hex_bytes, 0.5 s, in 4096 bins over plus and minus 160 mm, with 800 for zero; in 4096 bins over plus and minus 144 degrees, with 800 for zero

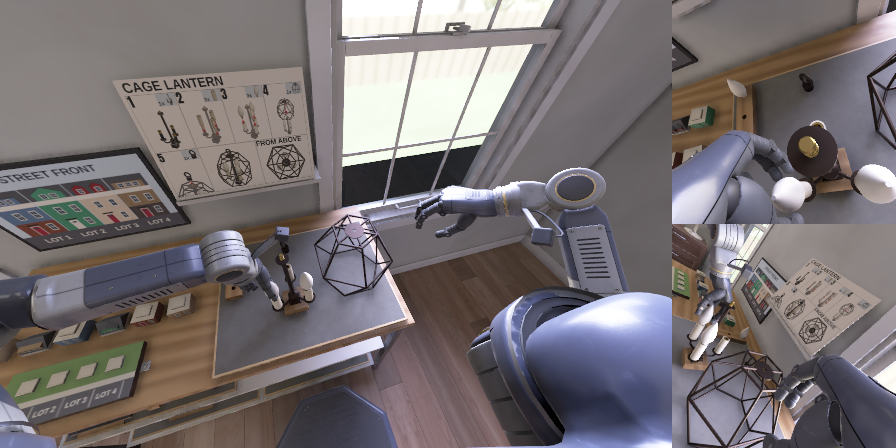R 222 393 349, -32 94 14, -86 -35 37, 36, tips 15 21 124, 23 72 125, 6 72 125, -10 40 66, -21 39 59. L -167 535 263, 31 93 -20, 55 -34 -76, 41, tips 13 -20 124, 24 -75 125, 6 -76 125, -10 -41 62, -21 -39 57. Base. Camera 706, 0 74 68, 100 0 0

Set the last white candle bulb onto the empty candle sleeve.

800800800800800800A1780080080080080080080080080080080080080080080080B82D7748008008009528008008007F380880080080080080180082A7FA7FF80E800800800
